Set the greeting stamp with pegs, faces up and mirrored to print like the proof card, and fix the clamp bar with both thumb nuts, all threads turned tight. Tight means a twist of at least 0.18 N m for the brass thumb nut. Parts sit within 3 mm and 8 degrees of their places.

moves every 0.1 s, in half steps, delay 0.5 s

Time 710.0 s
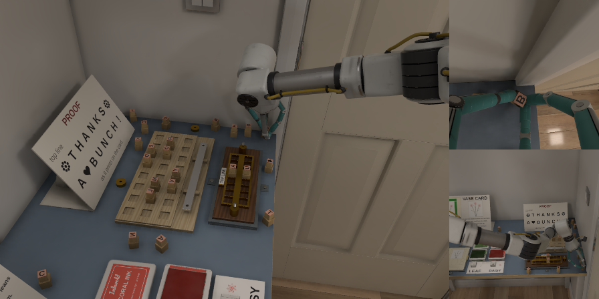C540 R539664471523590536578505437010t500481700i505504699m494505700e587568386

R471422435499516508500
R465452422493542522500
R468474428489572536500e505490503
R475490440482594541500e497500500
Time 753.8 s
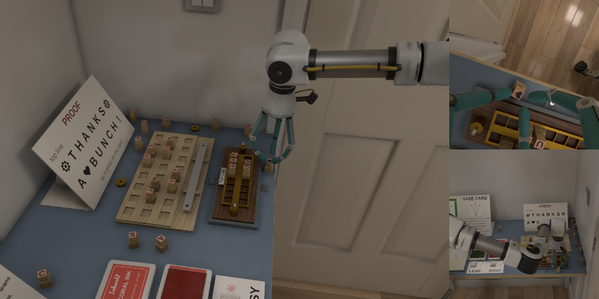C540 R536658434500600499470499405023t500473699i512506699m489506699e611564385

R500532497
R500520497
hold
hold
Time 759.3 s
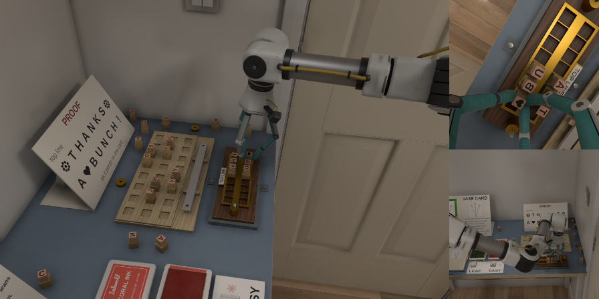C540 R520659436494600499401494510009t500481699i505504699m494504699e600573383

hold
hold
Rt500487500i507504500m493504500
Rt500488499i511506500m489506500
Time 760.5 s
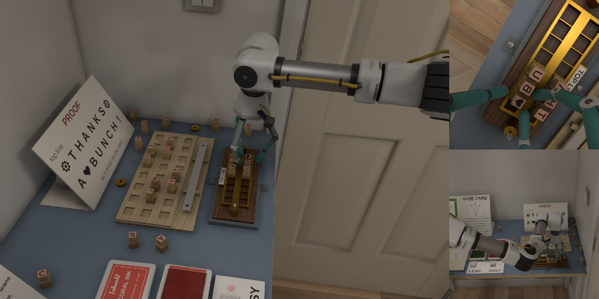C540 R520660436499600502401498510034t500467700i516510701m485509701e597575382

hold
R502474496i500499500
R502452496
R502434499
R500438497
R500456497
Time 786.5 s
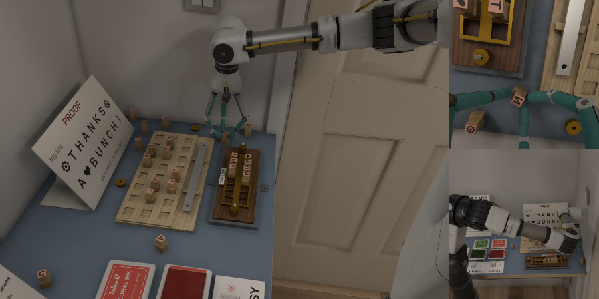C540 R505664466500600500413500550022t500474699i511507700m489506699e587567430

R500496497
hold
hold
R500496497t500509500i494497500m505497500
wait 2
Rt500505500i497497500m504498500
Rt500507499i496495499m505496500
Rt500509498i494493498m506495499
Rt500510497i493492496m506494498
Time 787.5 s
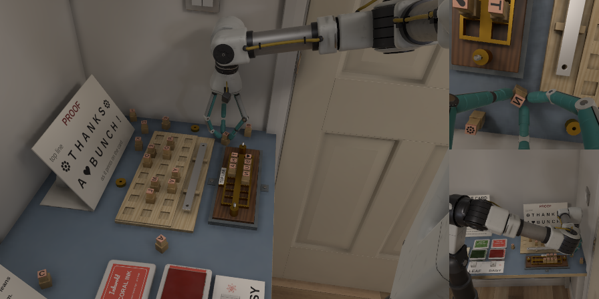C540 R505664466500600500413500550015t500478700i509505700m491505699e587567430

Rt500511496i493490495m505493496
Rt500513495i492489494m505492495
hold
hold
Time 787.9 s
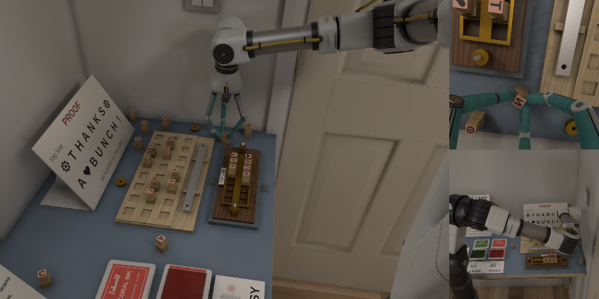C540 R505664466500600500413500550011t500481700i507505701m494505701e587567430

hold
R500472497
R500446497502498499500
R500412494502494499500
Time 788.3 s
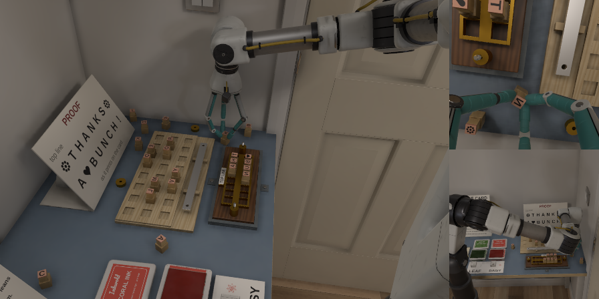C540 R505664466500600500413500550009t500481699i505504699m495504699e587567430

R502398487502482499500
R505406475502450499500
R506432458500416497500
R506462445500390494500
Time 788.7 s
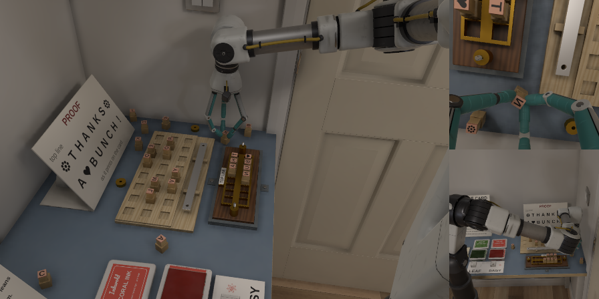C540 R505660466500600500413500550009t500481699i505504699m495504699e588566430

R505480444499382493500
R505492441501380492500
R506496442499380493500e505486503
R508498441498378491500
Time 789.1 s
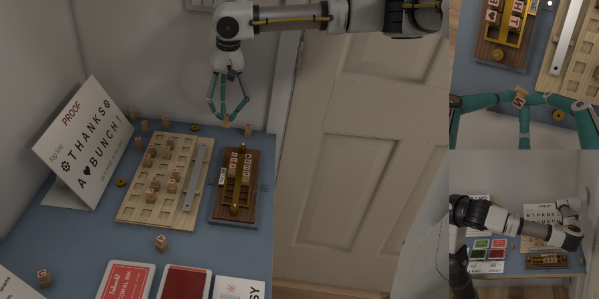C540 R506645462500600501403500526009t500481699i505504699m495504699e592559432

R508498441497378490500
R506498440497380490500
R506498440495380488500
R508496441494380490500
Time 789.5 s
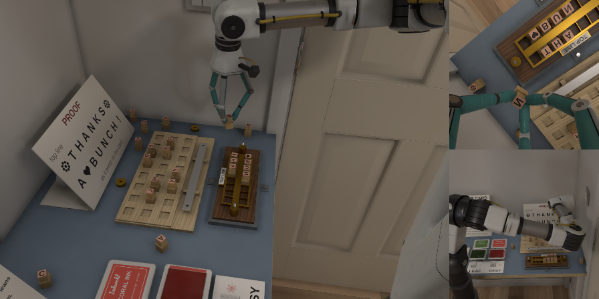C540 R507643454503600503407504464009t500481699i505504699m495504699e594557432

R508498441492380488500
R506498442492380488500
R505498441492380488500
R505496441491380487500
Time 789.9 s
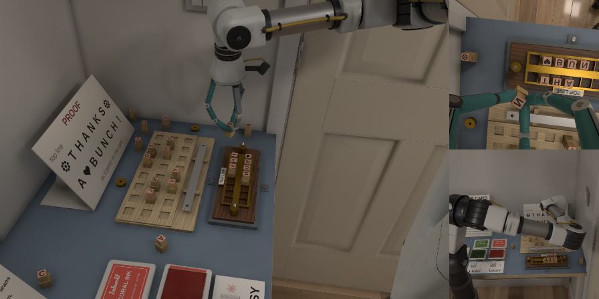C540 R508643444506600505456507410009t500481699i505504699m495504699e594556433

R506498440491380487500
R508502441490380485500
R507510444490384485500e486502502
R505530451490398485500
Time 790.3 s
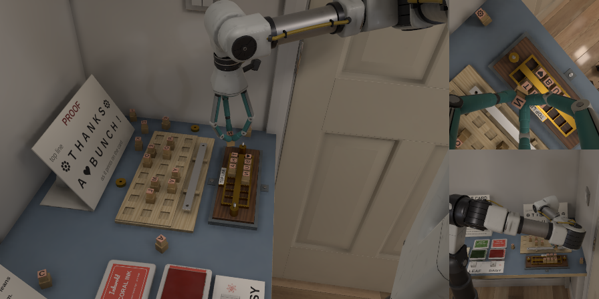C540 R510643434509599507528504404009t500481699i505504699m495504699e594556433

R505548459491418489500
R504558473494450492500
R502554487
R500536494500494500500
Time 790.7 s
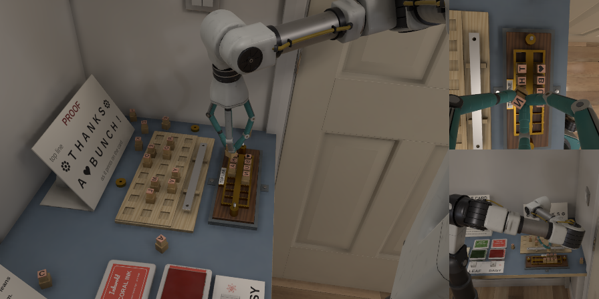C540 R511644425512599509585495447009t500481699i505504699m495504699e592557433

hold
hold
hold
R503500500501500502500
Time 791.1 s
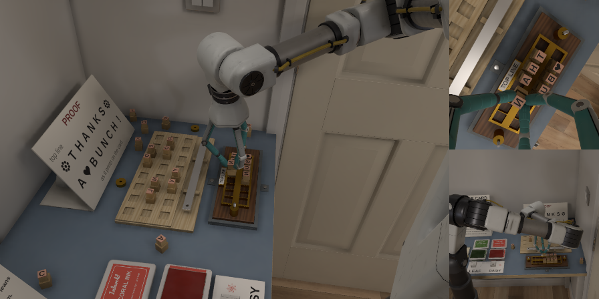C540 R511653418514598510599487491009t500481699i505504699m495504699e588561432

R502504506
R504506505501500502500
R501506502
R502504499
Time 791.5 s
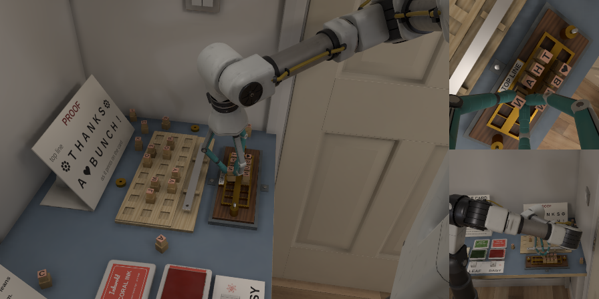C540 R511656418514598510599487492009t500481699i505504699m495504699e588562432

R500502497
R499500496500500503500
R498500494497500505500
R502500499493500511500
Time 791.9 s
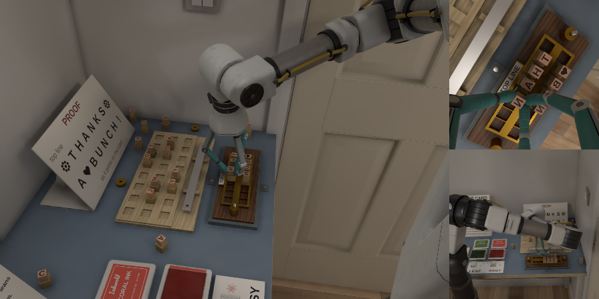C540 R512657420513599511599488492009t500481699i505504699m495504699e588562432

R505500503489500515500
R510502505487500519500
R511504504486500517500
R510508502490500513500
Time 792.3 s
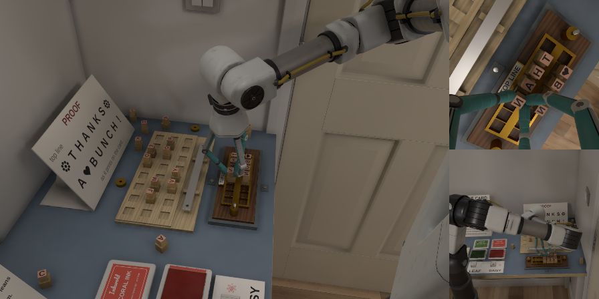C540 R511658419512599510599489492009t500481699i505504699m495504699e589562432

R504508502494500508500
hold
hold
hold
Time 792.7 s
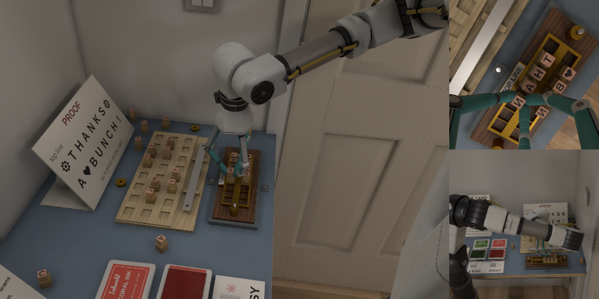C540 R512658420503600503600498492009t500481699i505504699m495504699e596558432

hold
hold
R503498497
hold
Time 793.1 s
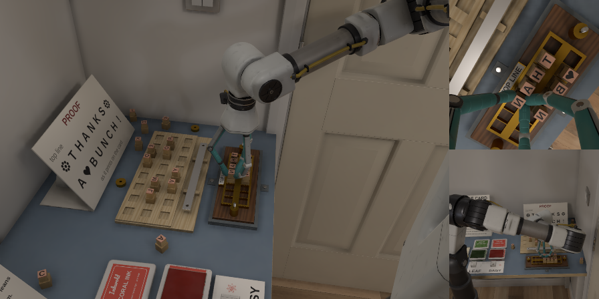C540 R512660420499600500600501492009t500481699i505504699m495504699e598557432

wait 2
R500498497t500491500i507504500m493504500
Rt500487500i511506500m489506500
Rt500487500i510506499m490506499
Rt500493500i506504500m494503500
Rt500502500i499499501m501499501
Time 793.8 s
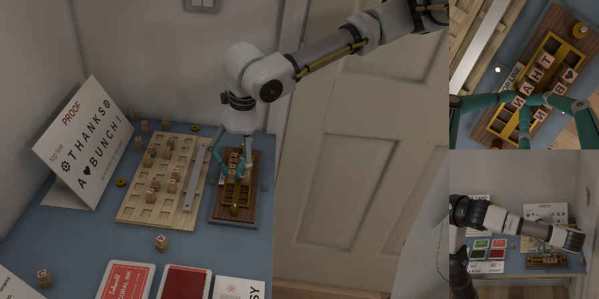C540 R513660420499600500600501492009t500481699i505504699m495504699e599556432

Rt500505500i497497501m503498501
Rt500505500i496497501m504498501
Rt500503500
hold
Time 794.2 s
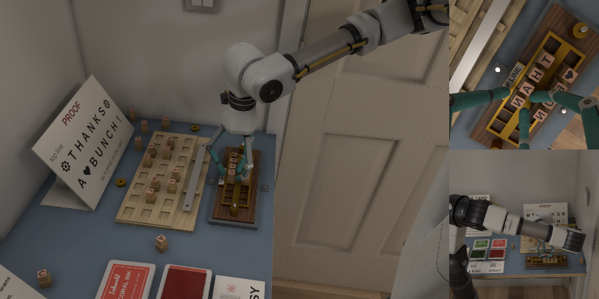C540 R513660420499600500600501492032t500468699i515509698m485509698e599556432

hold
hold
R500474497
R499450498502508499500
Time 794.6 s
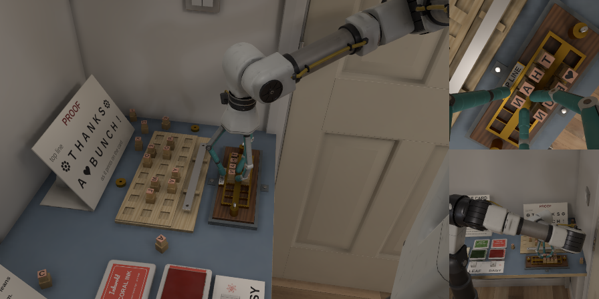C540 R513660420499600500600501492025t500472699i512507699m488507699e599556432

R491436502502538499500
R484442506500574500500
R473460512500602500500
R472480513499614498500
R470494515499620498500
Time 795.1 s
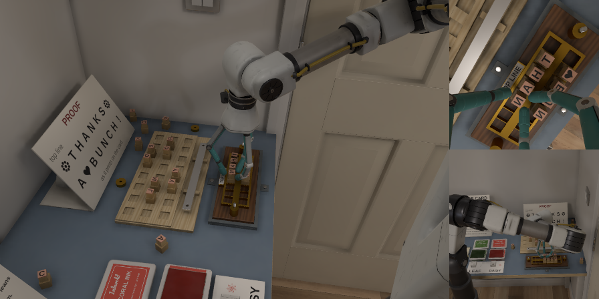C540 R512658420499600500600501492023t500473699i512507699m488507699e599556432

R470498515500622500500
R470498515500622500500e479514500
R470496515500622500500
R469496513500622500500
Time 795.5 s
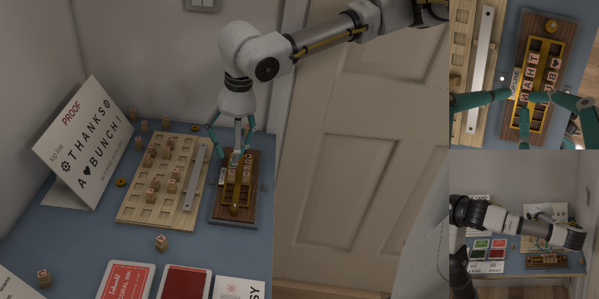C540 R509649422499600501586501450023t500473699i512507699m488507699e598554433

R470498515500622500500
R472498513500622500500
R472498513500622500500
R469496513501622502500
